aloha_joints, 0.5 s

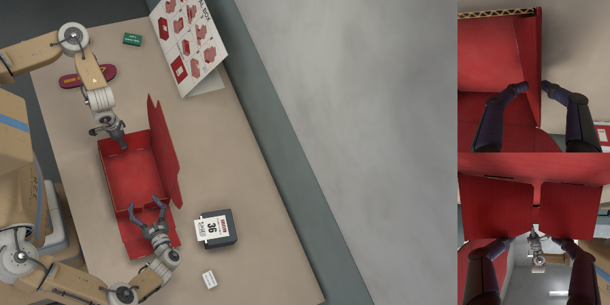R joints 70 41 -113 69 9 60 -30, 417 -128 89, -9 97 -21, -100 -9 -1, 62, tips 0 -40 146, 0 39 146. L joints 97 18 -108 106 -66 -16 86, 416 126 63, 28 -10 -95, 3 100 -9, 17, tips 0 19 144, 0 -15 144. Torso joints 469. Base. Camera 234 -587 1760, 29 30 -91, 93 -32 19
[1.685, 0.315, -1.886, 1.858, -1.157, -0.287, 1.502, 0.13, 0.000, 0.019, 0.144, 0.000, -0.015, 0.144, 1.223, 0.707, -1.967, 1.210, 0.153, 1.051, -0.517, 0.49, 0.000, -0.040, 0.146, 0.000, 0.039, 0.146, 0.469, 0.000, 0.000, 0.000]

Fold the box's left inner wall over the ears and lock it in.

[1.642, 0.185, -1.982, 1.965, -1.272, -0.599, 1.781, 0.00, 0.000, 0.010, 0.142, 0.000, -0.005, 0.142, 1.211, 0.700, -1.963, 1.193, 0.152, 1.056, -0.514, 0.52, 0.000, -0.041, 0.146, 0.000, 0.040, 0.146, 0.469, 0.000, 0.000, 0.000]
